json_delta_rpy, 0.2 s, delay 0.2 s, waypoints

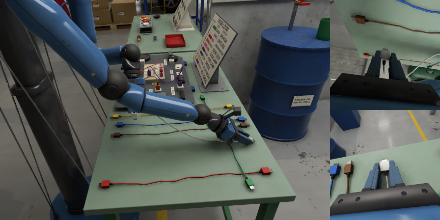R 732 -136 20, 82 6 -57, 8 -100 0, 23. L 300 -82 123, 5 -58 -81, 100 9 0, 23. Base. Camera 469 -830 634, -5 82 -56, 100 4 -4

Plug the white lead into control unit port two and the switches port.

{"right": {"position": {"x": 0.0, "y": -0.8, "z": -0.3}, "rotation": {"roll": -0.2, "pitch": -0.3, "yaw": 0.0}, "grip": 0.00}, "left": {"position": {"x": -0.1, "y": 0.1, "z": -0.9}, "grip": 0.00}, "base": {"forward": 0.3, "left": -0.1, "turn_left": 0.0}}
